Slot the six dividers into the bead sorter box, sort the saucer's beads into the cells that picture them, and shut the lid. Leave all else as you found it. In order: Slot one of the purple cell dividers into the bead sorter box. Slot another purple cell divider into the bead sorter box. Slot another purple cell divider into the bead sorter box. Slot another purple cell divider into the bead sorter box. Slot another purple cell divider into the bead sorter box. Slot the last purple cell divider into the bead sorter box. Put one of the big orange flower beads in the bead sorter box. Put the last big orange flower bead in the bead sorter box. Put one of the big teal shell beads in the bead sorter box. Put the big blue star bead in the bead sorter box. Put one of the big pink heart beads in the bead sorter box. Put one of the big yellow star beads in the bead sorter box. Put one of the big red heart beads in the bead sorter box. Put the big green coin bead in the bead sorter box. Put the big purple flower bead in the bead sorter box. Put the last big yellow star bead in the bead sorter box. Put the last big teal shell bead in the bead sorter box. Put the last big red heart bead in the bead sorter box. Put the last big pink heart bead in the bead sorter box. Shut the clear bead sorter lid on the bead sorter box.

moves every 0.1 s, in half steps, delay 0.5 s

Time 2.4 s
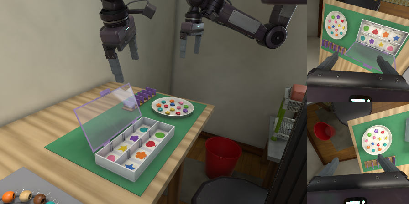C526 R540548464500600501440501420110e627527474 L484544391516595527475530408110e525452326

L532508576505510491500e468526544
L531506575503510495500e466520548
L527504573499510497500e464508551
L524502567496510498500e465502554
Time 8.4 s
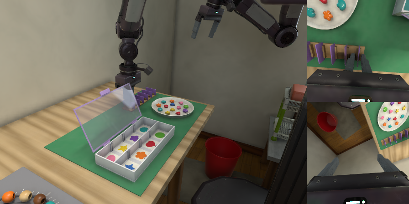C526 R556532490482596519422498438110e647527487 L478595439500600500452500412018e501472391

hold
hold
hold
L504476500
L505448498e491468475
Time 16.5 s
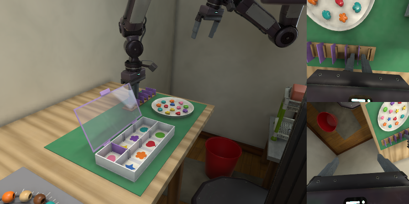C526 R556532490482597519422498438110e647527487 L482594447500600500452500412018e503478393

hold
hold
hold
hold
hold
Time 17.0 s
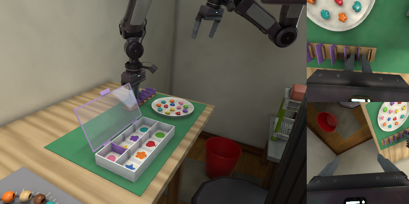C526 R556532490482596519422498438110e647527487 L483595447500600500452500413018e504479393

hold
L504472502
L505442498
L515424485e482456452
L529426466e485454434
L544450442499500502500e494468418
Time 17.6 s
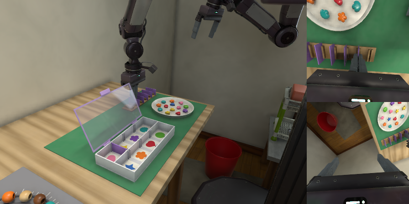C526 R556532490482596519422498438110e647527487 L482595446500600500452500412001e504479393

L557480422501500503500e504480403
L561498410501498503500
L557504408501498503500
L546506404501500503500
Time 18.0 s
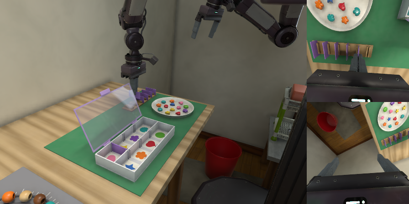C526 R556532490482597519422498438110e647527487 L483587446500600501452501413001e501473387

L534508400501500503500
L518510397503500504500
L504512394503500504500
L494514395501500503500
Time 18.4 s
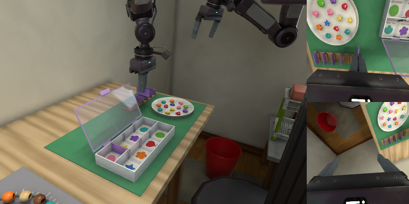C526 R556532490482596519422498438110e647527487 L494577429498600501452500412001e501467369

L489514397501500503500
L484514397502500505500
L485514395
L487514396501500503500
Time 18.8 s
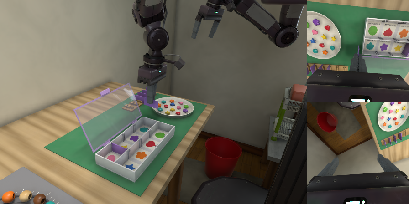C526 R556532490482596519422498438110e647527487 L501579410496600502452500412001e508465347

L487512400503500504500
L489510417
L493508440501500503500
L498504470
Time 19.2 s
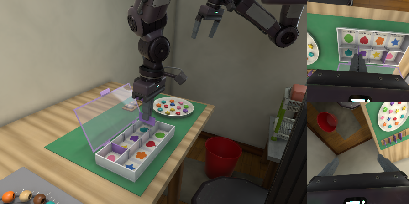C526 R556532490482596519422498438110e647527487 L498582384492600504452500412001e520460331

hold
hold
hold
hold
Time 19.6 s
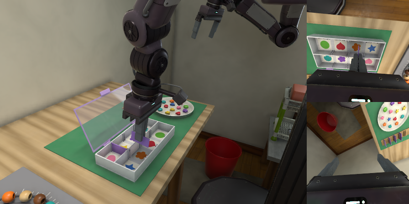C526 R556532489482596519422498438110e647527487 L494585362490599505452500412001e530455322

hold
L504510502
L504518502
L506516501
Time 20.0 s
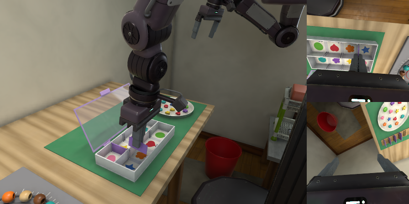C526 R556532490482596519422498438110e647527487 L493585358490599506452500412001e531454321

L507512499
L504512500498498499500
L504514500497498494500
L504520502493500487500
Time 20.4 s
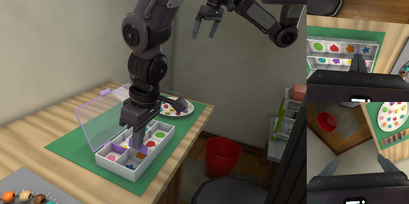C526 R556532490482596519422498438110e647527487 L493586358489599506452500412001e531454322

L500526504491500486500
L500526504494500490500
L501524503497500494500
hold
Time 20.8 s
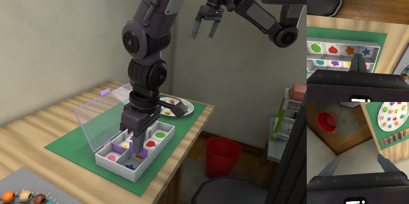C526 R556532490482596519422498438110e647527487 L494589358490599505452500412001e528456323

L504504500
hold
hold
L504504500500500500517
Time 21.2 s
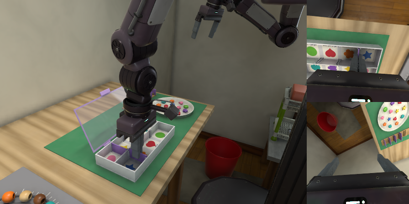C526 R556532490482596519422498438110e647527487 L493594358499600500452499412001e522460329

hold
hold
hold
hold
hold
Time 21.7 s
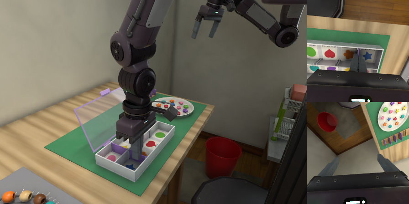C526 R556532490482596519422498438110e647527487 L493595358500600500453500412001e521461330

L504494502
L504474502
L504452505
L515448532
L524456567
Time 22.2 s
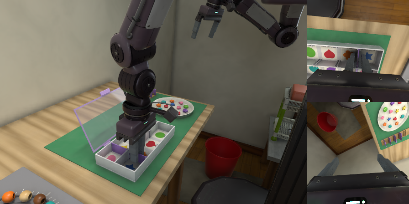C526 R556532490482596519422498438110e647527487 L493596358500600500452500412018e521461330

L529476587
L530492597
L531500600e454520548
L532502598e453520555
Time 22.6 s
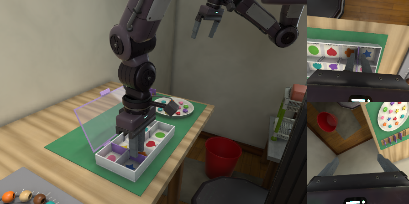C526 R556532490482596519422498438110e647527487 L493590359500600500452499412018e524459327

L529500599e456520558
L534500599
L531500600
L528502598
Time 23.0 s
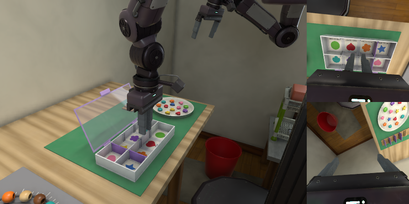C526 R556532490482596519422498438110e647527487 L499584376500600500452500412018e521460330

L515502600
L501504602e473516576
L485504598
L469504594
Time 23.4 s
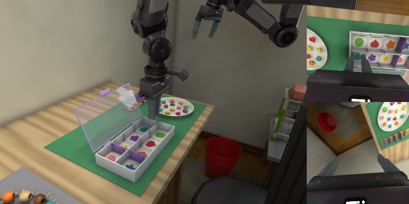C526 R556532490482596519422498438110e647527487 L504584395500600500452500412018e511465344

L456506588
L448506586
L446506582e500508568
L446504578e503506572
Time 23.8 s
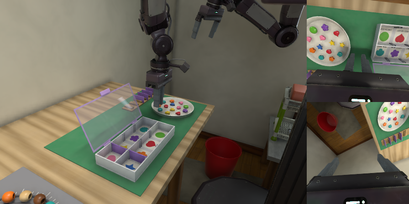C526 R556532490482596519422498438110e647527487 L508585420500600500452500412018e503471363

L456504563e507504556
L471502546
L486502522
L497500505
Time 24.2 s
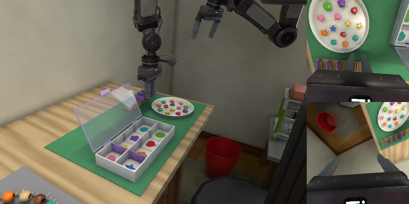C526 R556532490482596519422498438110e647527487 L498586440500600499453500412018e501474381

L503500499
hold
hold
L504500502500502500500
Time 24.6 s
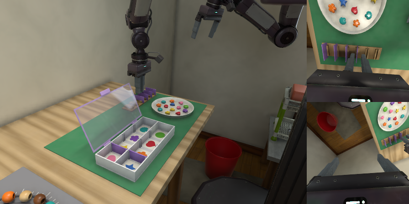C526 R556532490482596519422498438110e647527487 L488587454500600499452500412018e503475396

L504514500
L503534499
L503542499
L504532500
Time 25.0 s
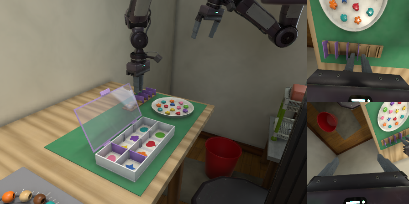C526 R556532489482596519422498438110e647527487 L487587454500600500452500412018e503476397

L504518500
hold
hold
L504500500500500500482
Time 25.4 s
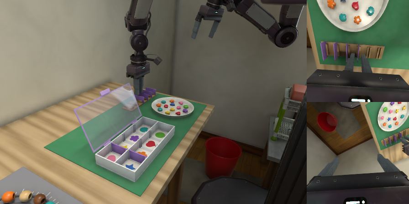C526 R556532490482596519422498438110e647527487 L487589454500600500452500412018e504478398

hold
hold
hold
hold
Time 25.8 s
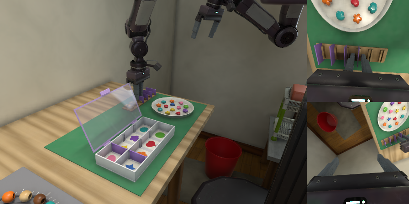C526 R556532490482597519422498438110e647527487 L487595454500600500452500412018e505480400

L504500502
hold
hold
L506474497
L512452486
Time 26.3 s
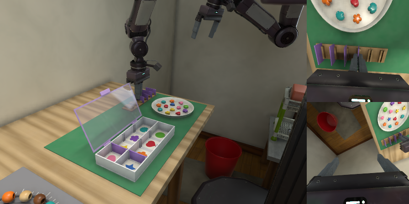C526 R556532490482596519422498438110e647527487 L487595454500600500452500412002e505480400

L528456456501500503500
L548474426501500503500e483474403
L557486413503500504500e491478396
L559494409503500504500e500482396
L558498411501500503500
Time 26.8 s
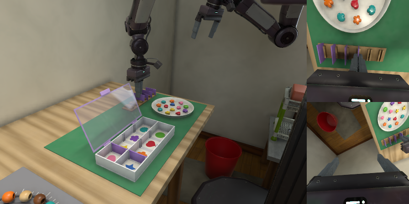C526 R556533490482597519422498438110e647527487 L487591454500600500452500412001e505479398

L555498412501498503500
L544496408503498504500
L530496400501500503500
L506498399501500503500
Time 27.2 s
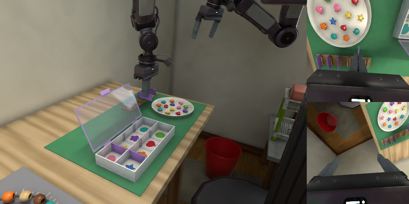C526 R556532489482596519422498438110e647527487 L497585438497600502451500413001e501473381

L482500400503500504500
L461500407503500504500
L444500414502500505500
L437500417
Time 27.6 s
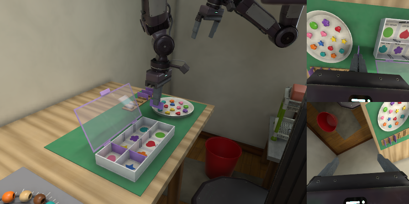C526 R556532490482597519422498438110e647527487 L507585417495600503452500412001e504471360

L442500422501500503500
L453504439501500503500
L469508456501500503500
L486506479
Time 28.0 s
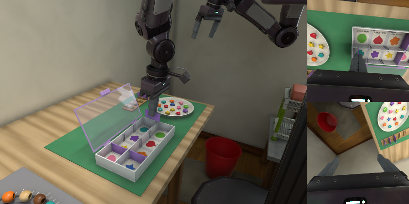C526 R556532489482596519422498438110e647527487 L501584396492600505452500412001e513465340

L498502495
hold
hold
L504508502
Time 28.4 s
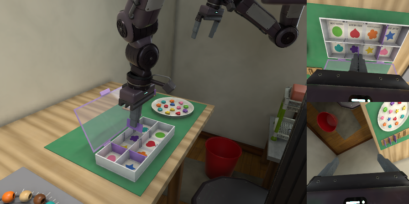C526 R556532490482596519422498438110e647527487 L488585380490599506452500412001e520460331

L504516500500498500500
L507516499
L509514500e489506512
L506512501497500496500e484504518
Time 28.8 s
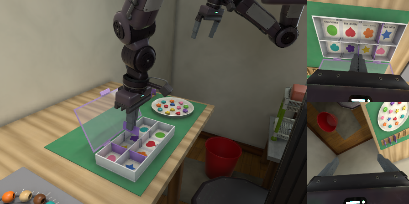C526 R556532490482596519422498438110e647527487 L487585378489599506452500412001e520460331

L504512502495500493500
L502520501494500490500
L501528503493500487500
L501528503495500488500
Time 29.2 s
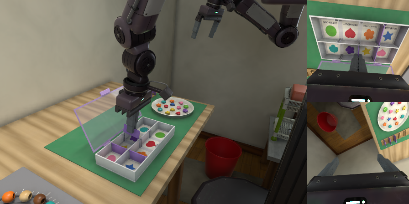C526 R556532490482596519422498438110e647527487 L487588378489599506453500412001e519461332

L503522504497500494500
L504512502
hold
hold
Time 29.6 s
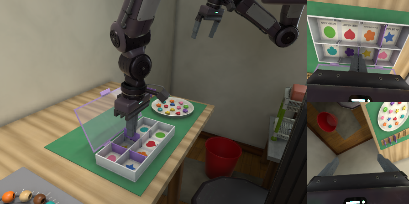C526 R556532490482596519422498438110e647527487 L487592378495600502453500412001e516463336

hold
L504504502500500500517
hold
hold
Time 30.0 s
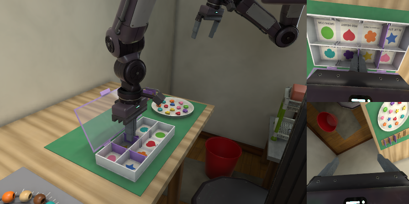C526 R556532490482596519422498438110e647527487 L487595378500600500452500412001e513465341

hold
hold
hold
L504494500
L504474500
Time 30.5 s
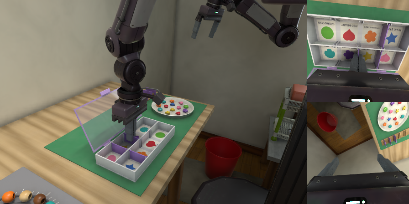C526 R556532490482596519422498438110e647527487 L487595379500600500452500412001e512466341

L505452503
L514436521
L522436543
L533460570
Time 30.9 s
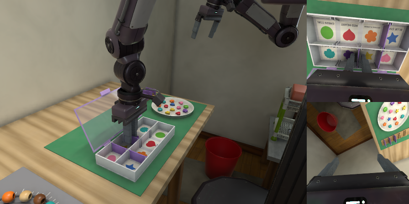C526 R556533490482596519422498438110e647527487 L487596379500600500452500412018e512466341

L542486588
L546500594e466516552
L543502595e464512560
L541500594
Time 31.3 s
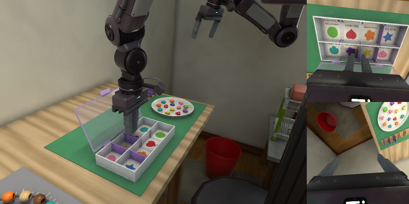C526 R556532490482596519422498438110e647527487 L487589379500600500452500412018e515462337

L538502595
L530504597
L516506599
L500508599
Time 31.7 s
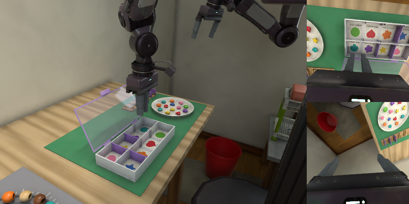C526 R556533490482596519422498438110e647527487 L496581398500600500452500412018e510463344

L488510600e489516580
L476512598e495512579
L469512594e502514578
L468512591e508516579
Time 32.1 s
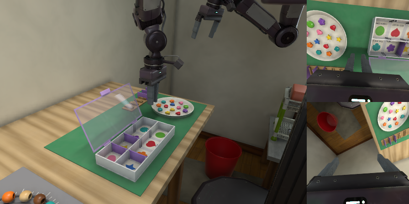C526 R556532490482596519422498438110e647527487 L503582419500600500452500412018e503468361

L468512587e513516579
L474510572
L482506552
L493504526
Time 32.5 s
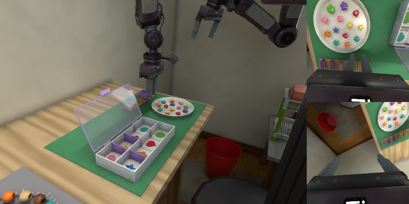C526 R556532490482596519422498438110e647527487 L500584441500600500452500412018e501473382

L499502506
hold
hold
hold
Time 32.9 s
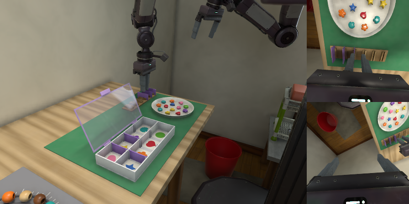C526 R556533490482596519422498438110e647527487 L493586457500600500452500412018e504476400

hold
L504522502500502500500
L503542499
L504540497
